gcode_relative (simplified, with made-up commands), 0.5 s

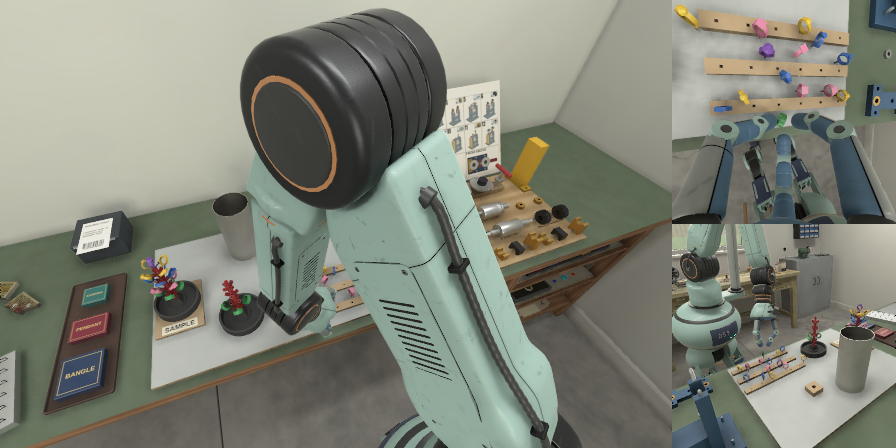R 342 -13 74, 25 -36 -90, -71 -70 9, 21, tips 0 -18 146, 16 9 147, -16 9 146. Base. Camera 37 164 736, 56 -40 -73, -58 -82 0

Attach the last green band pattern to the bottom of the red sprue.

G91 G1 X-4.2 Y-8.9 Z-26.7 A0.1 B-1.1 C0.9 S20.9
